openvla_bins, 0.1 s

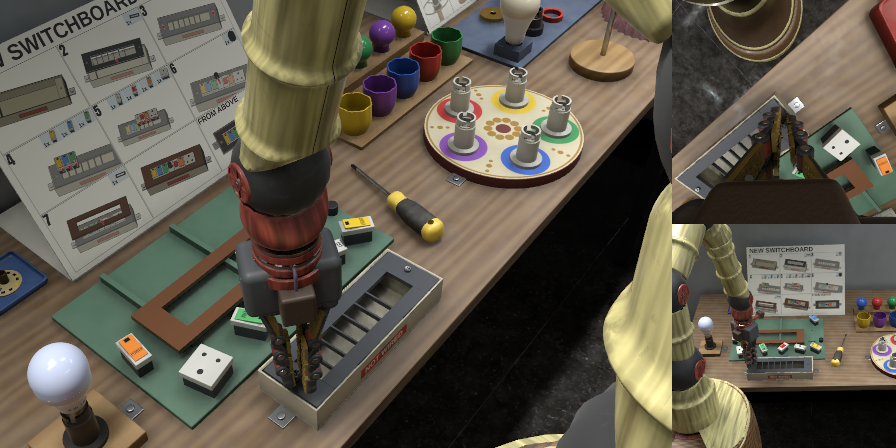R -42 154 830, 1 73 68, -97 17 -17, 7. Camera 1533, -1 -73 -68

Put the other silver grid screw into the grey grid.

127 128 129 128 128 128 10
